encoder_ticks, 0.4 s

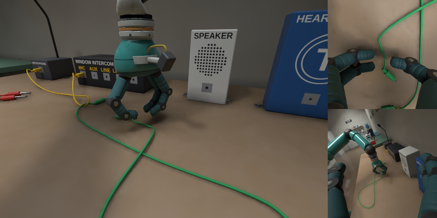R joints 51 50 21 103 -59 80 -108, 482 -214 343, 19 98 -7, 94 -20 -29, 126, tips 0 -75 146, 12 74 147, -12 74 147. L joints 119 68 -110 115 97 -61 41, 445 193 22, -1 -1 -100, -89 45 0, 23, tips 0 21 129, 12 -20 131, -12 -19 130. Torso joints 425. Base. Head 23 24. Camera 187 36 172, 84 35 -41, 39 -92 0
2625,2615,2287,3223,1373,2958,815,126,0,-75,146,12,74,147,-12,74,147,3405,2820,798,3361,3147,1357,2511,23,0,21,129,12,-20,131,-12,-19,130,425,0,0,2048,2308,2321

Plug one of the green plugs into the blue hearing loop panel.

2625,2615,2287,3223,1373,2958,816,126,0,-75,146,12,74,147,-12,74,147,3427,2843,814,3366,3176,1325,2491,22,0,21,129,12,-19,131,-12,-19,130,425,0,0,2048,2308,2321
